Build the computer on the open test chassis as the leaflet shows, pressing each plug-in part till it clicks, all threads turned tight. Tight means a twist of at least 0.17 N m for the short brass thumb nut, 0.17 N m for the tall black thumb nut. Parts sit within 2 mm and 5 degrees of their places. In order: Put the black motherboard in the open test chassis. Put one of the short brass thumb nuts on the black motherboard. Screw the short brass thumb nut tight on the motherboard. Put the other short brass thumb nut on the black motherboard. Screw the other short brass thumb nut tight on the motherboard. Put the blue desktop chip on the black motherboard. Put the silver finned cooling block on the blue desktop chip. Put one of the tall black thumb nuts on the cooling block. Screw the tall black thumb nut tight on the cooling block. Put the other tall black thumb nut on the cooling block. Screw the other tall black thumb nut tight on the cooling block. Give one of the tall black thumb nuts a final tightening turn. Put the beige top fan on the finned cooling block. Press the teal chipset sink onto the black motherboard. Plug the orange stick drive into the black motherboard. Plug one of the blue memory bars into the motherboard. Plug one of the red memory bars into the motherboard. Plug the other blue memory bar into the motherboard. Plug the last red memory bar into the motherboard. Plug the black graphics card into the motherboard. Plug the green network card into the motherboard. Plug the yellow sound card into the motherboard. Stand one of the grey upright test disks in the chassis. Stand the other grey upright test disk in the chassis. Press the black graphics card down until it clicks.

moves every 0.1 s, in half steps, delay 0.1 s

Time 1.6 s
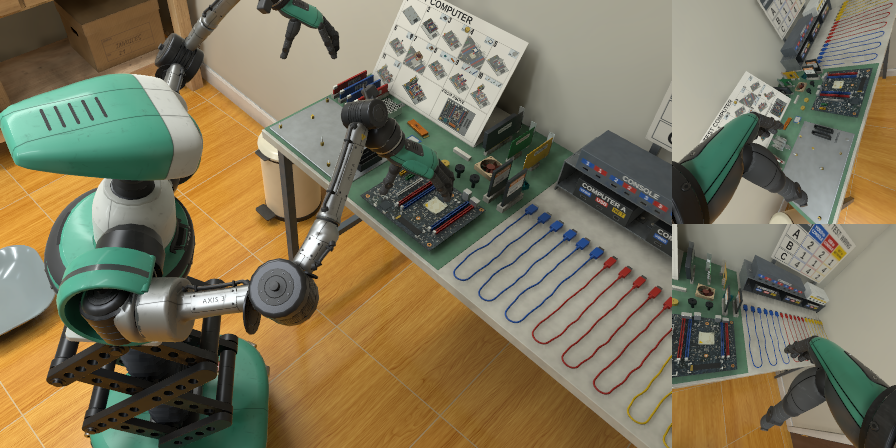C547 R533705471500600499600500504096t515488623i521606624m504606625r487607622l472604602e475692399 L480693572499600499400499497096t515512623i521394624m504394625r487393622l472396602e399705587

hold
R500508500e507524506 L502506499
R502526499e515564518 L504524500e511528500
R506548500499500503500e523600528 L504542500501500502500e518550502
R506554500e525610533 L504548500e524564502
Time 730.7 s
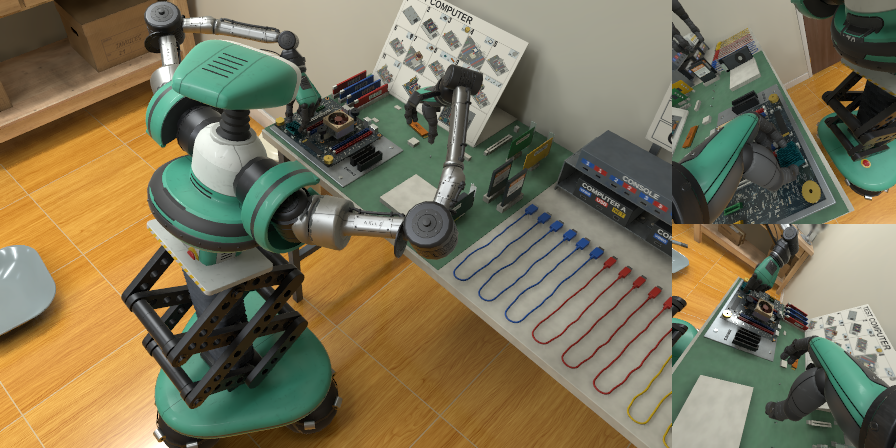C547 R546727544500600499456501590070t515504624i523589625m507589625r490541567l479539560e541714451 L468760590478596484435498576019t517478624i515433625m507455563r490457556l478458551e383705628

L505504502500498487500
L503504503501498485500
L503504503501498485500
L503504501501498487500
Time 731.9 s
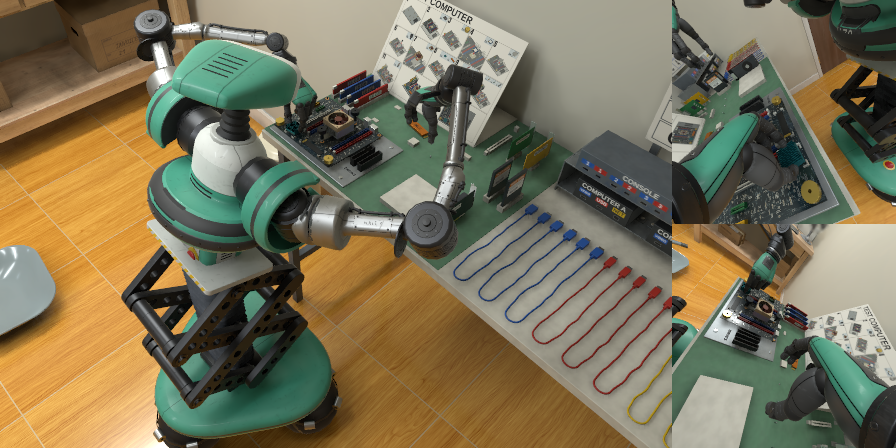C547 R546727544500600499456501590070t515504624i523589625m507589625r490541567l479539560e541714451 L467760590491599486435505576018t517478624i515433625m507455563r490457556l478458551e376710627

hold
L501502502
hold
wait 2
L503502501501504497500
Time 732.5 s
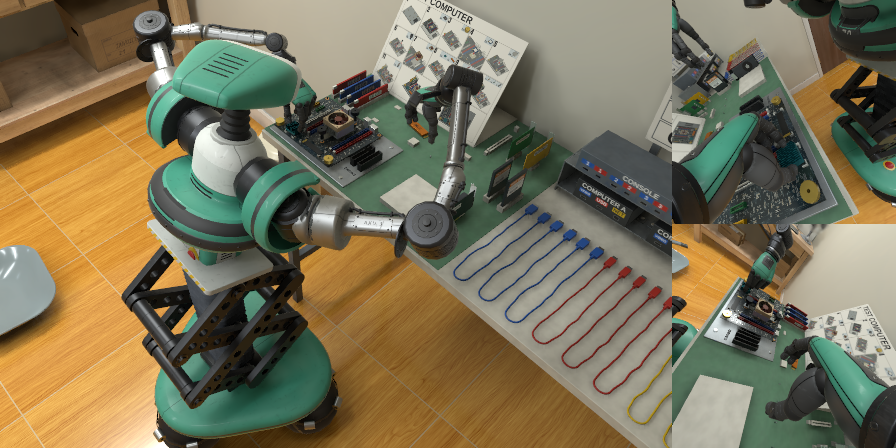C547 R546727544500600499456501590070t515504624i523589625m507589625r490541567l479539560e541714451 L467760590492599486435505575018t516477624i515432625m507455563r490457556l478458551e375711626

L503502501503506497500
L500502500507506495500
L500502500510504492500
L500504500509502490500
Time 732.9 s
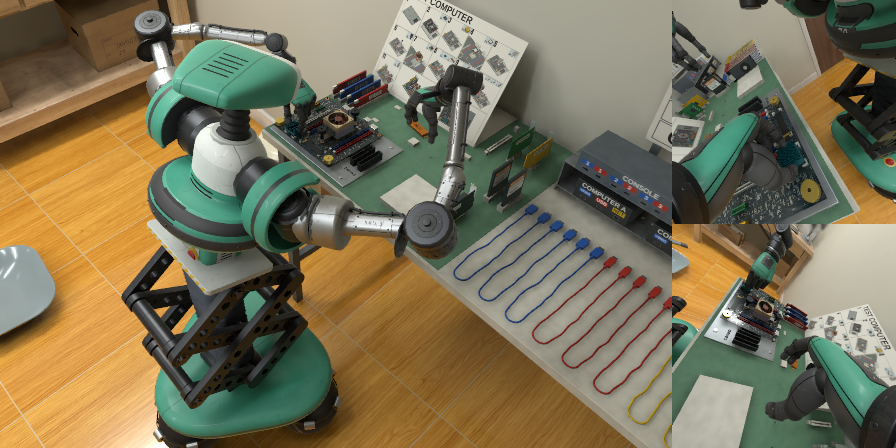C547 R546727544500600499456501590070t515504624i523589625m507589625r490541567l479539560e541714451 L467760590493599490437504578018t516477624i515432625m507455563r490457556l478458551e374711626

L500502500507500489500
L500502500507500491500
L500502500506500493500
hold
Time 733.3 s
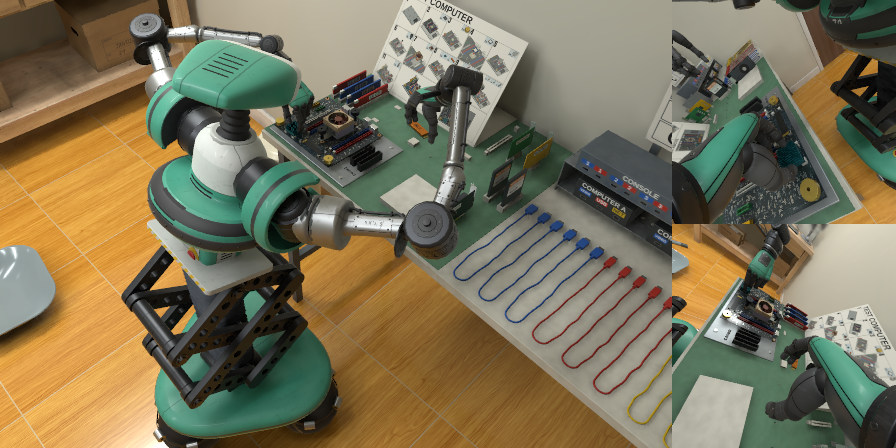C547 R546727544500600499456501590070t515504624i523589625m507589625r490541567l479539560e541714451 L466761590500600496438503578018t515477624i515432625m507455563r490457556l478458551e372713625

hold
hold
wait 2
L503502501
L501502502
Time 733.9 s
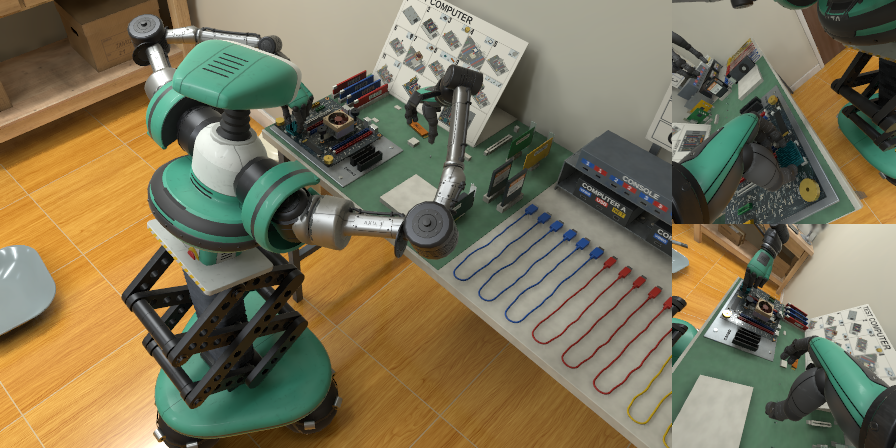C547 R546727544500600499456501590070t515504624i523589625m507589625r490541567l479539560e541714451 L466761590500600496438503578018t515477624i515432625m507455563r490457556l478458551e371713625

L500502500
L500502500
L500502500
hold
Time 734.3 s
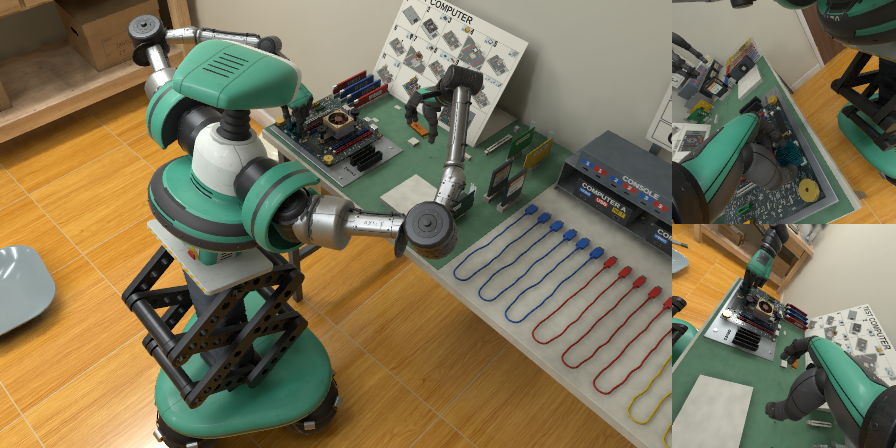C547 R546727544500600499456501590070t515504624i523589625m507589625r490541567l479539560e541714451 L466761590500600496437503578018t515476624i515431625m507455563r490457556l478458551e371713625

L500504500
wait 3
L500502500
L498502501
L497502499
Lt499477493i504522493
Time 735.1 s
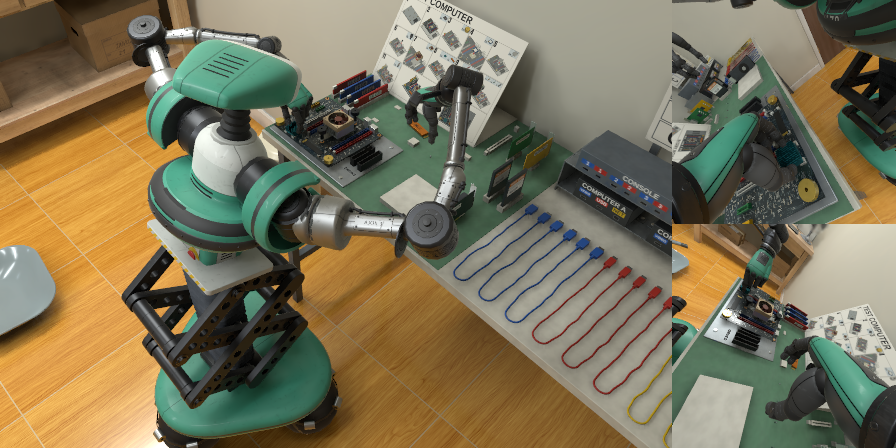C547 R546727544500600499456501590070t515504624i523589625m507589625r490541567l479539560e541714451 L466761590501600496437503578018t515476624i515431625m507455563r490457556l478458551e371713625

L497502499
L497502497
hold
hold
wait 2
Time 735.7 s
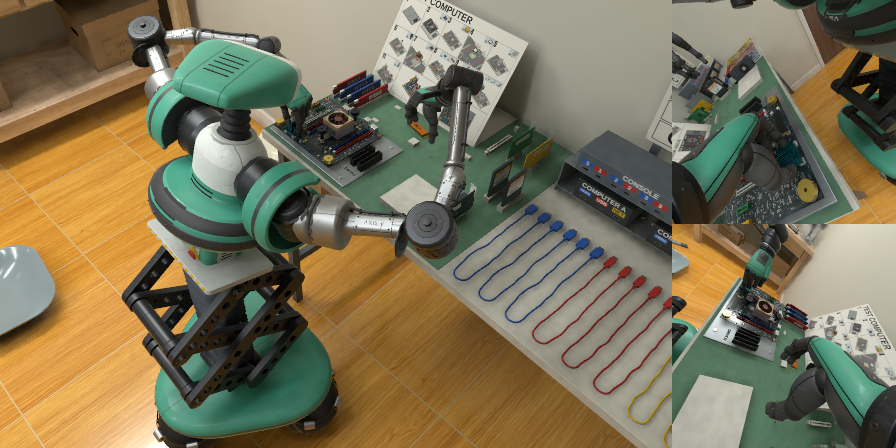C547 R546727544500600499456501590070t515504624i523589625m507589625r490541567l479539560e541714451 L466761590501600496437503578018t514476624i515431625m507455563r490457556l478458551e370714625

hold
hold
hold
L497504499
L497506499
L499508498
hold
L499508498
hold
hold
L499508498
hold
hold
Lt501477494
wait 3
L497506499498500501500
L498504501498498501500
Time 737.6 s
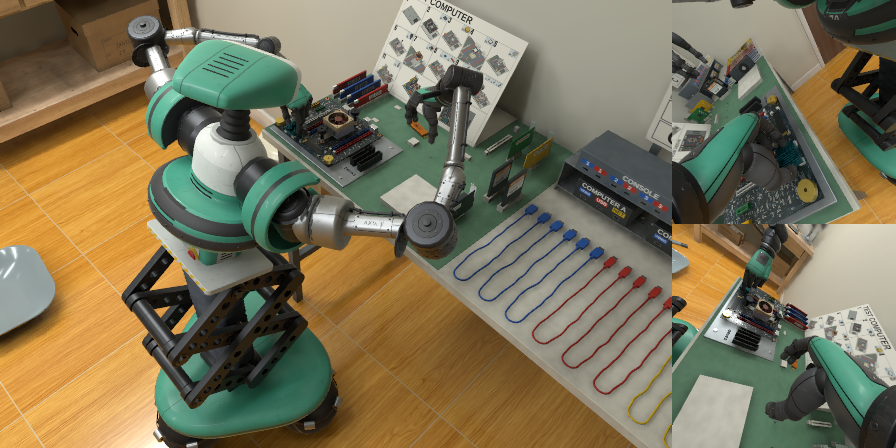C547 R546727544500600499456501590070t515504624i523589625m507589625r490541567l479539560e541714451 L466761590501600496437503578018t514476624i515431625m507455563r490457556l478458551e370714625

L496504501500498500500
L496504501500498500500
L496504501500498500500
L496504501
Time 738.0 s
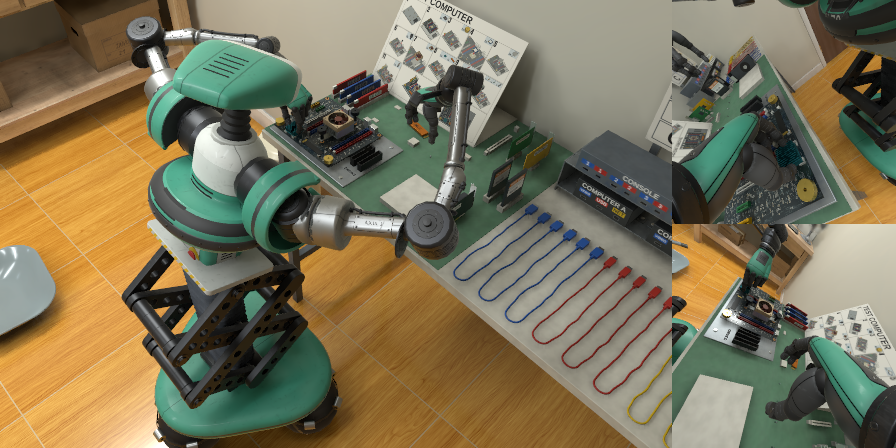C547 R547727544500600499456501590070t515504624i523589625m507589625r490541567l479539560e541714451 L466761590501600496436503576017t514475624i515430625m507455563r490457556l478458551e370714625

L496504501
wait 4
L498508501t504469489i505534488
L498512501t504464485i506538484
L497516499500502500500
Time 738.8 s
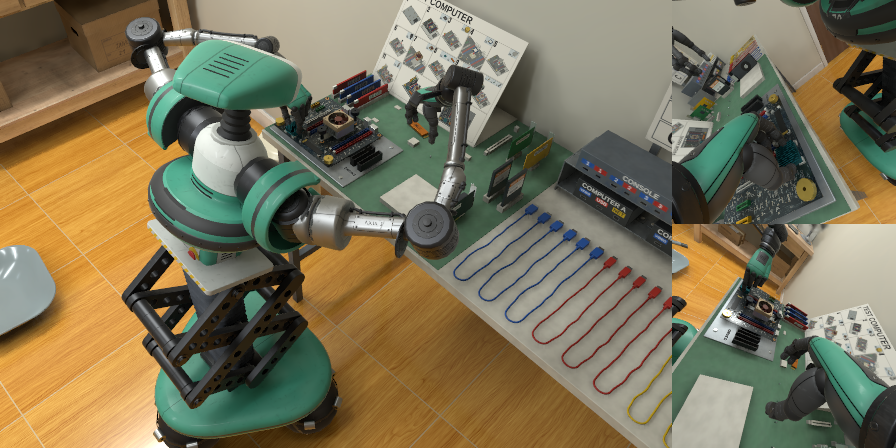C547 R546727544500600499456501590070t515504624i523589625m507589625r490541567l479539560e541714451 L466761590501600496435504576017t515474624i516430625m507455563r490457556l478458551e369715625

L497516499t504464485i506538483
L499516498498504501500i506539483
L500518500
hold
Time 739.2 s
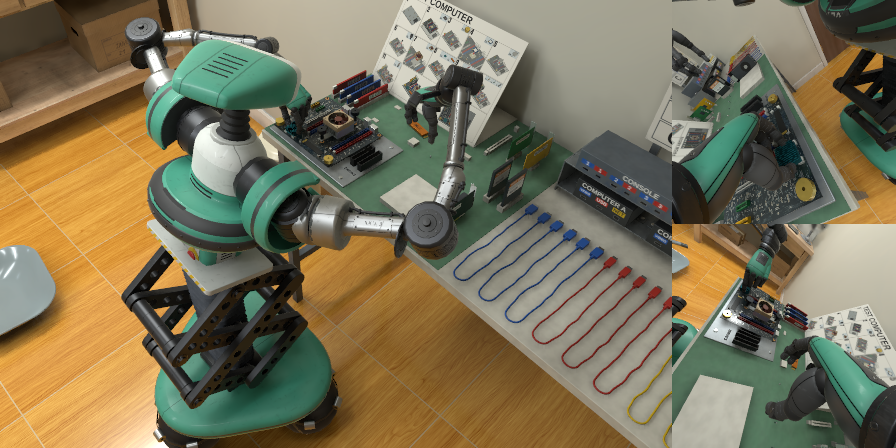C547 R546727544500600499456501590070t515504624i523589625m507589625r490541567l479539560e541714451 L466762590502600496436504577016t515474624i515430625m507455563r490457556l478458551e370714625

hold
hold
hold
L499518498
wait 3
L499514498t504467488i506535486
L499510498t503470489i505533487
L500506500t503471490i505531489
L500504500t503473491i505529490
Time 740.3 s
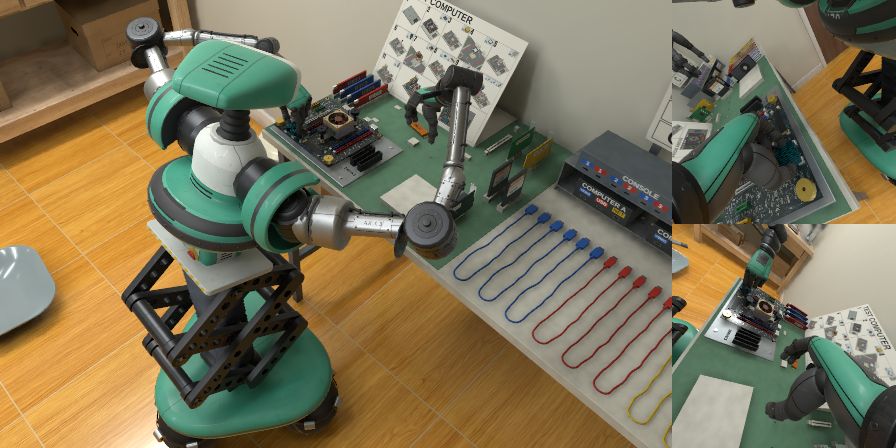C547 R546727544500600499456501590070t515504624i523589625m507589625r490541567l479539560e541714451 L466762590502600496436504577017t515475624i515430625m507455563r490457556l478458551e370714625

hold
L500504500499502503500t503474492i505528491
L497502499497506503500t502474492i504527491
L499502498498508505500
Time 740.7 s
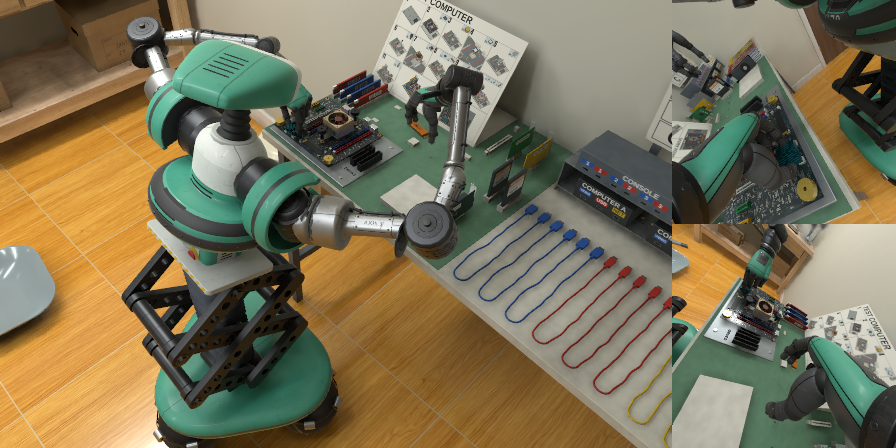C547 R546727544500600499456501590070t515504624i523589625m507589625r490541567l479539560e541714451 L466761590500600495438504578017t516475624i516430625m507455563r490457556l478458551e371714625

L499504498496508506500t501475492
L499504498496508506500i503526491
L497502499496508506500t501475492
L499502498498508505500
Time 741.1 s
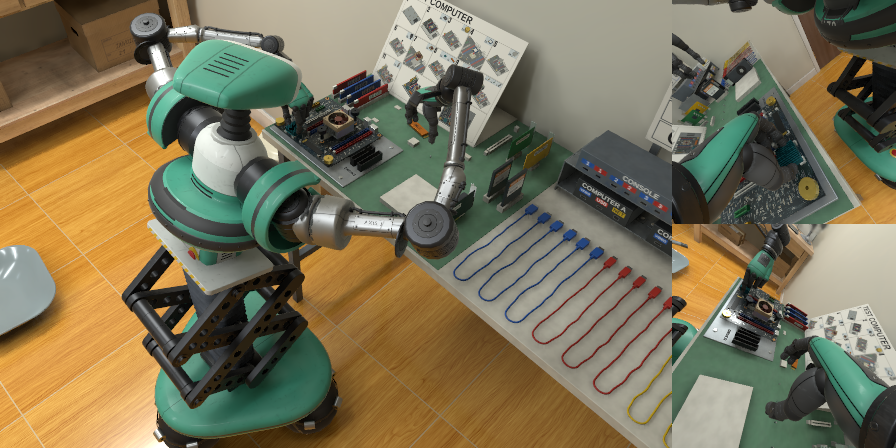C547 R546727544500600499456501590070t515504624i523589625m507589625r490541567l479539560e541714451 L466761590497600493441504580017t516475624i514431625m507455563r490457556l478458551e374711626

hold
hold
L497502497498502501500
hold
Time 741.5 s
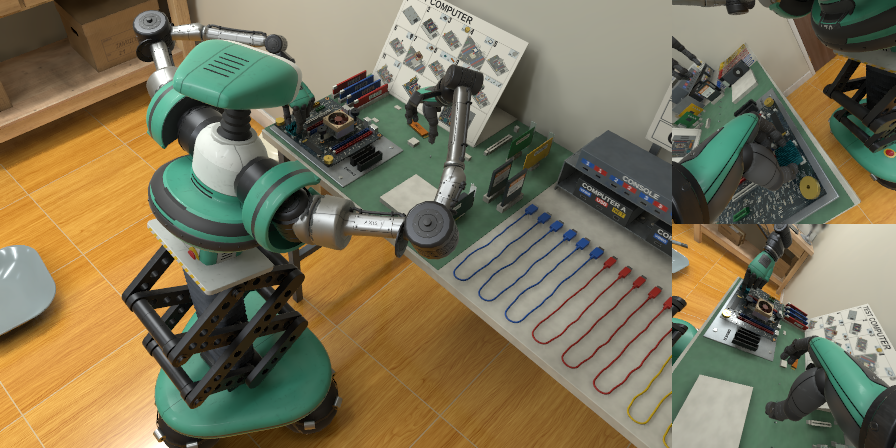C547 R546727544500600499456501590070t515504624i523589625m507589625r490541567l479539560e541714451 L466761590495600492443503582017t517475624i514431625m507455563r490457556l478458551e375711626

hold
hold
L497500499500500500500t500474491i505527491
L497498499500498500500t500473491i505528491
L499496498500498500500
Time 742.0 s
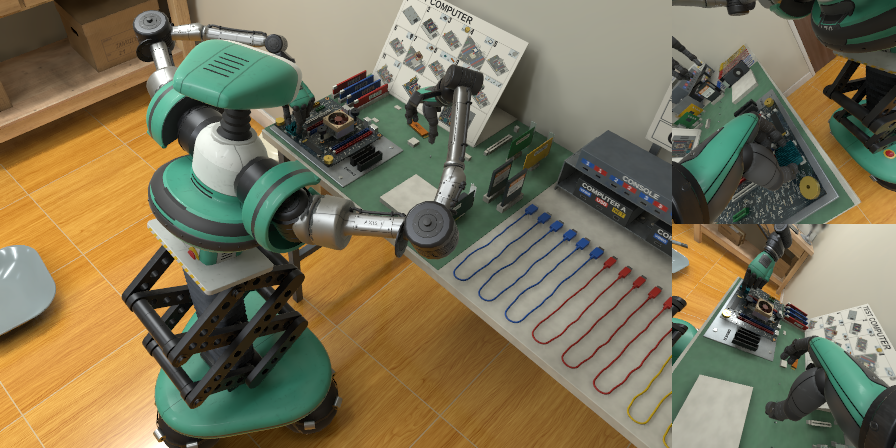C547 R547727544500600499456501590070t515504624i523589625m507589625r490541567l479539560e541714451 L466761590495600492442504582017t517475624i515431625m507455563r490457556l478458551e374711626

L499492498500498500500
L497490499
L497490499
hold
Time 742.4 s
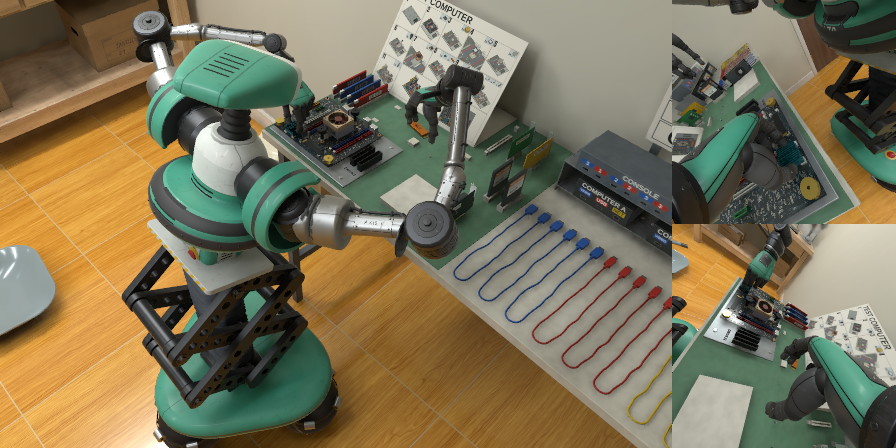C547 R546727544500600499456501590070t515504624i523589625m507589625r490541567l479539560e541714451 L466760590495600492441504581017t515475624i516431626m507455563r490457556l478458551e374711626

L500498500
hold
hold
hold
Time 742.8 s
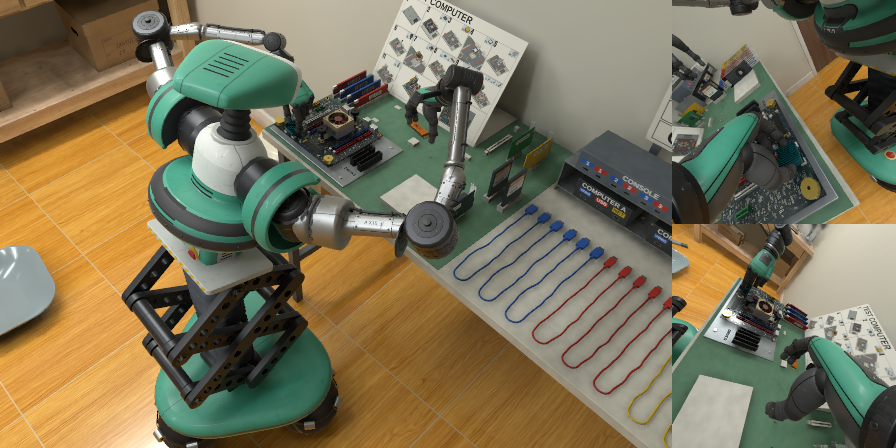C547 R546727544500600499456501590070t515504624i523589625m507589625r490541567l479539560e541714451 L466760590495600492441504581017t514475624i516431626m507455563r490457556l478458551e374711626

L499502498499494498500
L497504499497490499500t504473491i503528489
L497506499497488499500
L498504501500490500500
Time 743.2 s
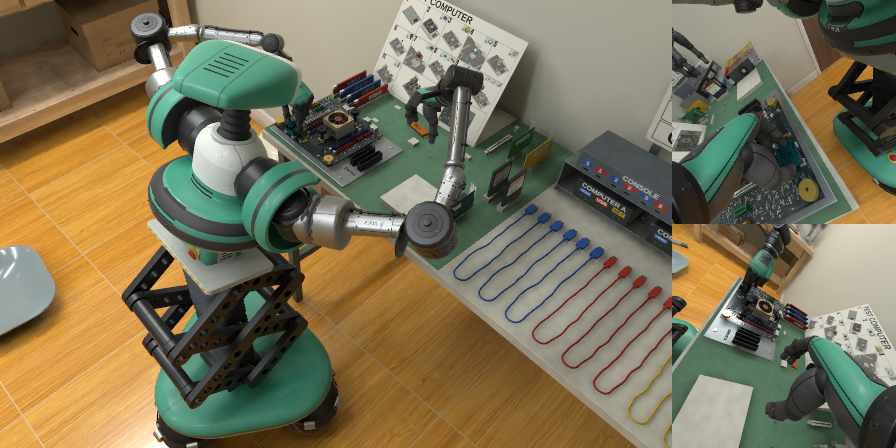C547 R546727544500600499456501590070t515504624i523589625m507589625r490541567l479539560e541714451 L466761590496599490436505577017t515475624i514431625m507455563r490457556l478458551e372712626

L500502500
hold
L500502500
hold
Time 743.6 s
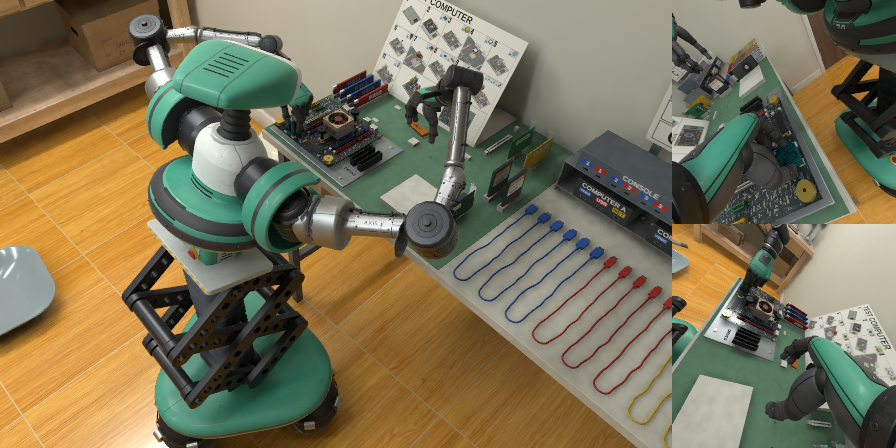C547 R546727544500600499456501590070t515504624i523589625m507589625r490541567l479539560e541714451 L466761590496600491435505576017t515475624i514431625m507455563r490457556l478458551e371713625

hold
L500498500t503475492i505526491
Lt503478494i504522493
Lt502481495i503520495
Lt502483496i502518495
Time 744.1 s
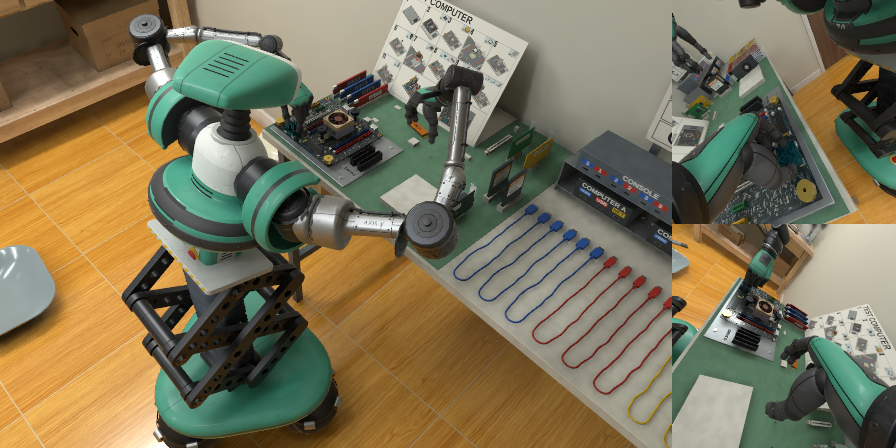C547 R546727544500600499456501590070t515504624i523589625m507589625r490541567l479539560e541714451 L466761590496600491435505576018t515476624i516431625m507455563r490457556l478458551e371713625

Lt502484496i502516496
Lt501485496i502515496
hold
Lt501486497
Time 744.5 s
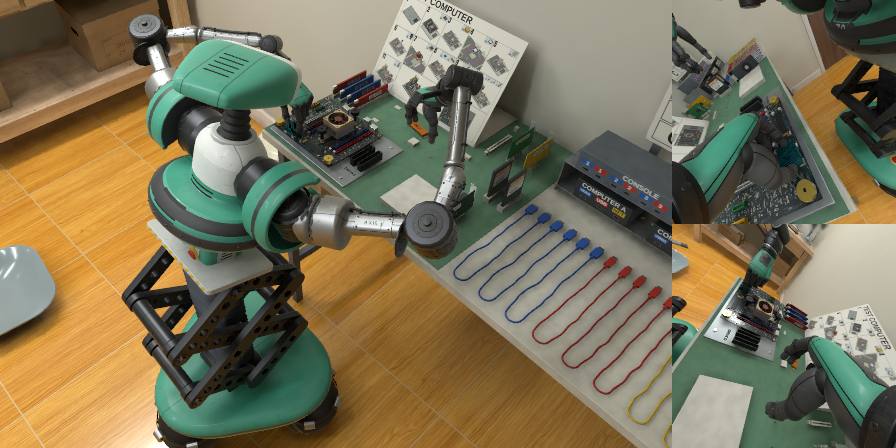C547 R546727544500600499456501590070t515504624i523589625m507589625r490541567l479539560e541714451 L466761590496600491435505576018t515476624i515431625m507455563r490457556l478458551e371713625

Li502514497
hold
Lt501486497i502513497
L499500498500504500500
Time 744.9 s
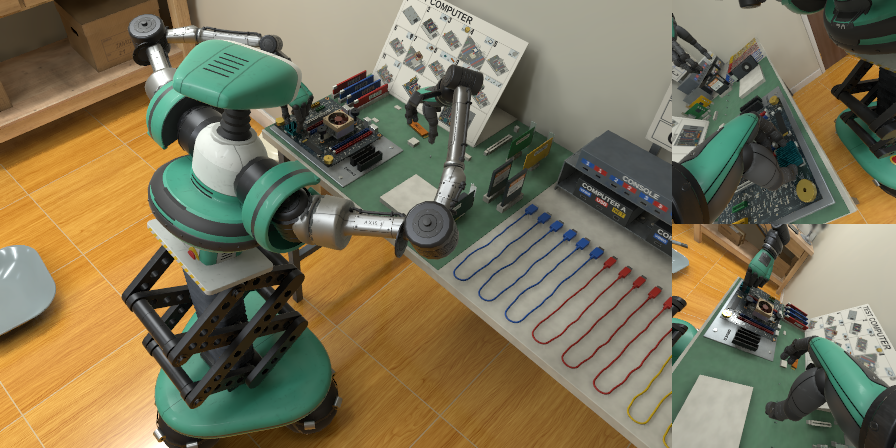C547 R546727544500600499456501590070t515504624i523589625m507589625r490541567l479539560e541714451 L466761590496600491435505576018t515476624i515430626m507455563r490457556l478458551e371713625

L499500498498508501500
L500500500498510501500
L500500500500508500500
hold
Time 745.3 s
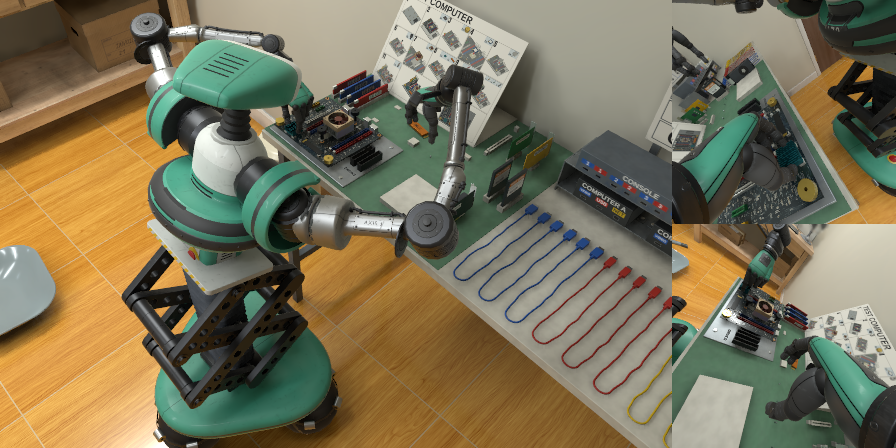C547 R547727544500600499456501590070t515504624i523589625m507589625r490541567l479539560e541714451 L466761590496599490440505580018t515476624i515430626m507455563r490457556l478458551e373712626

hold
hold
hold
hold
L501498502
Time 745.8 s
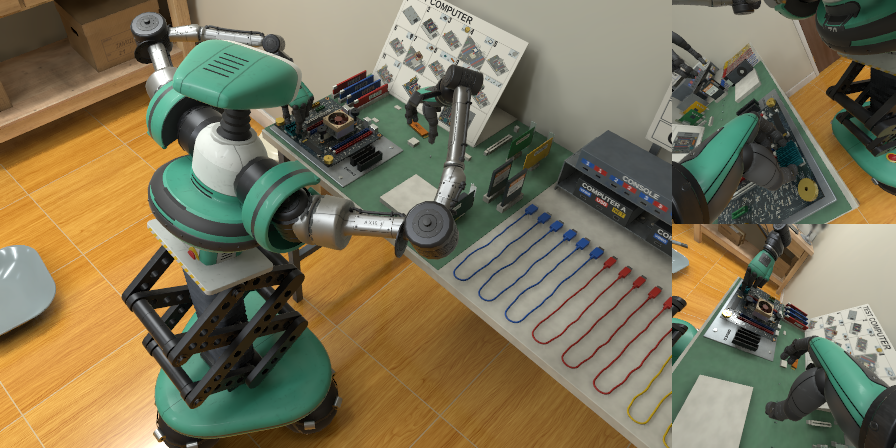C547 R546727544500600499456501590070t515504624i523589625m507589625r490541567l479539560e541714451 L466761590496599490440505580018t515476624i515430626m507455563r490457556l478458551e373712626

L501498504
hold
hold
hold
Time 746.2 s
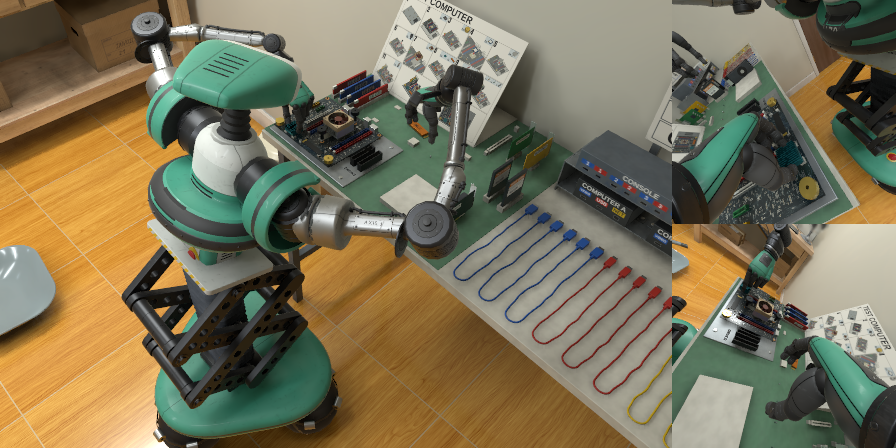C547 R546727544500600499456501590070t515504624i523589625m507589625r490541567l479539560e541714451 L466761590496599490440505580018t515476624i515430626m507455563r490457556l478458551e373711626

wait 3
L501500497
hold
L500502500
L500502500500498500500
L500504500
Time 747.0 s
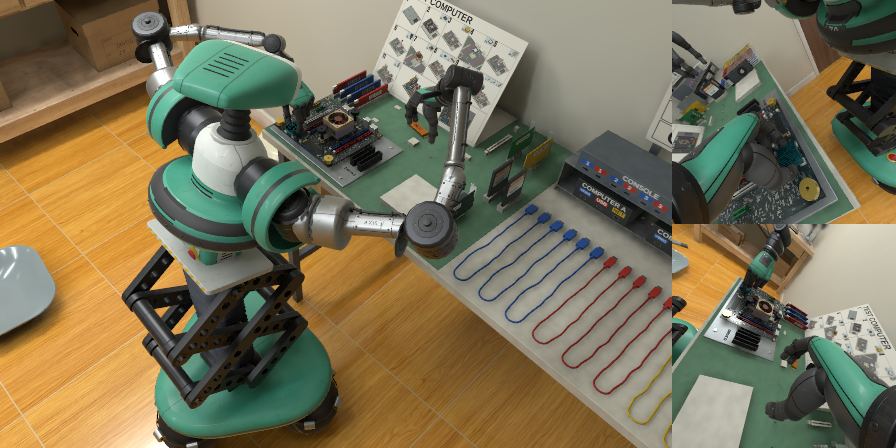C547 R547727544500600499456501590070t515504624i523589625m507589625r490541567l479539560e541714451 L466761590496599491440505580018t515476624i515430626m507455563r490457556l478458551e373711626

hold
L500502500
L500504500
hold
L500498500
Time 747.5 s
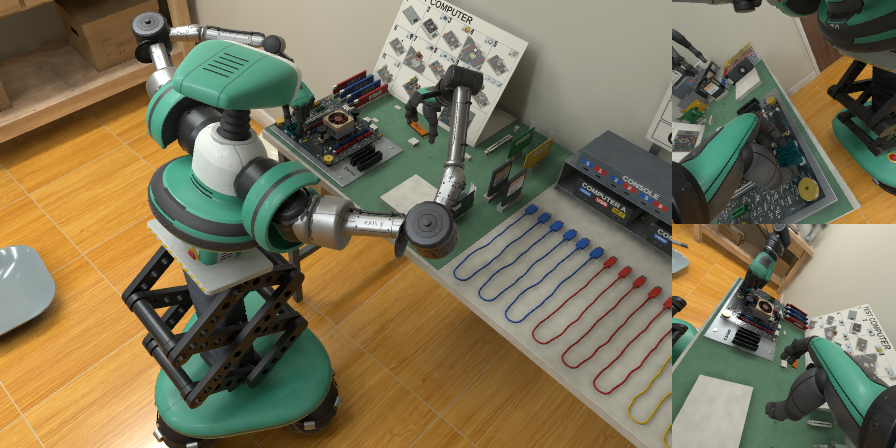C547 R546727544500600499456501590070t515504624i523589625m507589625r490541567l479539560e541714451 L466762590496599490439505579018t515476624i515430625m507455563r490457556l478458551e373711626

Lt502487497
hold
hold
hold
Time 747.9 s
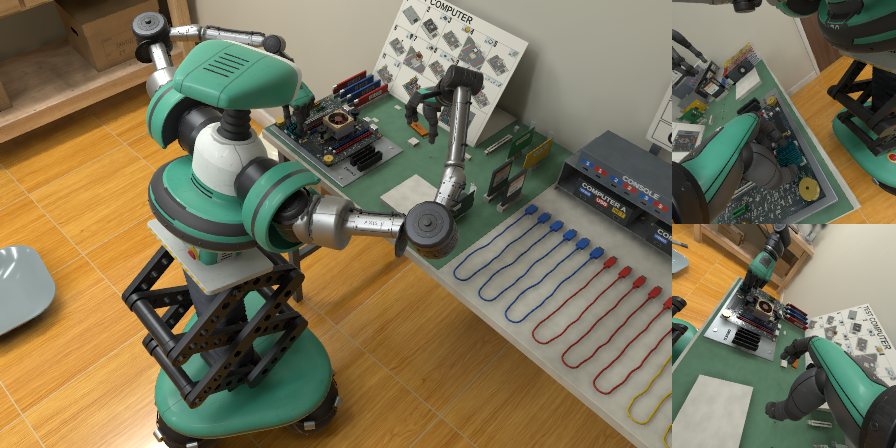C547 R546727544500600499456501590070t515504624i523589625m507589625r490541567l479539560e541714451 L466761590496599490439505579018t516476624i515431625m507455563r490457556l478458551e373711626

hold
hold
hold
L500502500
hold
L500504500
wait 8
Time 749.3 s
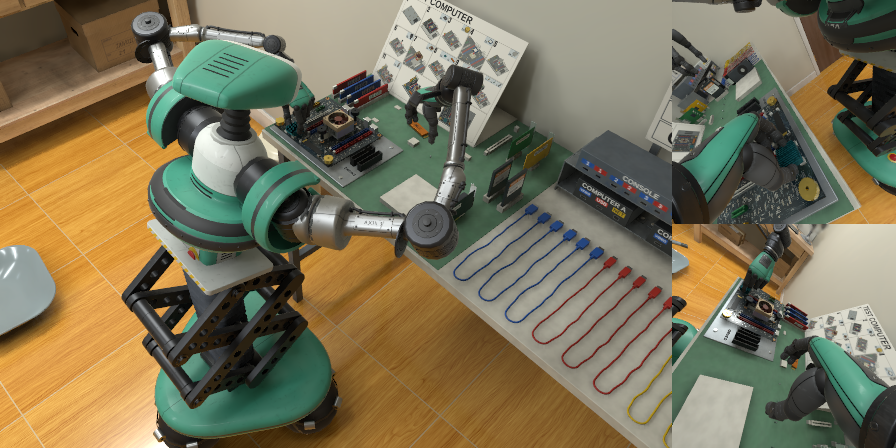C547 R546727544500600499456501590070t515504624i523589625m507589625r490541567l479539560e541714451 L466762590496599490439505579018t516476624i515431625m507455563r490457556l478458551e374711626

hold
Lt501484496i502515496l500500501
L498508501t502473492i504526492m500500501r500500501
L498512501t503465487i505533487
L498514501i505534486
L498514501r500500499
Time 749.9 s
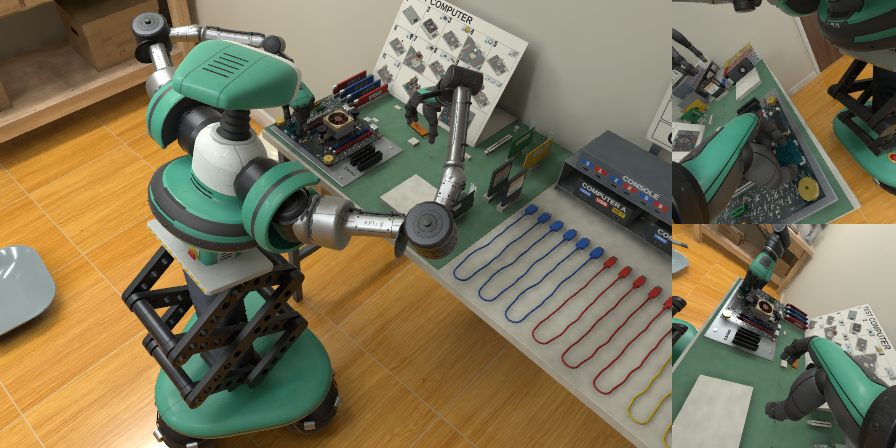C547 R546727544500600499456501590070t515504624i523589625m507589625r490541567l479539560e541714451 L466762590496599490439505579017t516475624i518431626m507455564r490457557l478458551e373712626

L497516499m500500499
Li503535485
hold
L497516499
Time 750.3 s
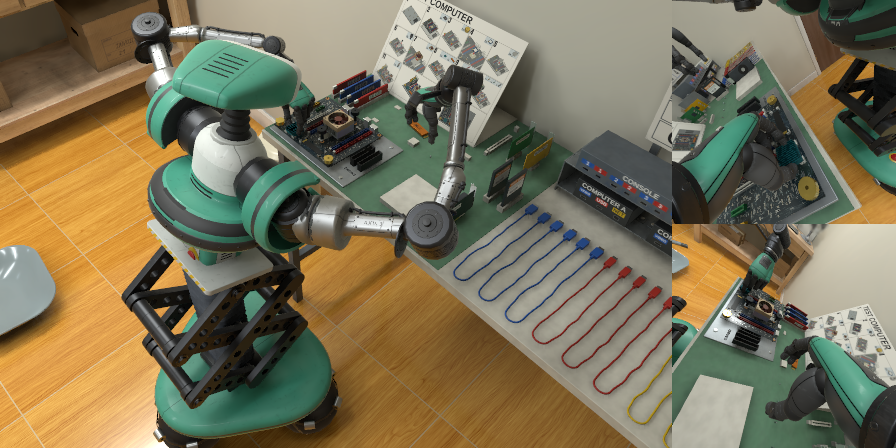C547 R546727544500600499456501590070t515504624i523589625m507589625r490541567l479539560e541714451 L466762590496599490439505579017t515475624i516431625m507455563r490457556l478458551e373712626

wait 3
L498510501t502480494i503520494
L498506501t500498500i500502500
Lt500501500i500499500
Lt500502500i500499500
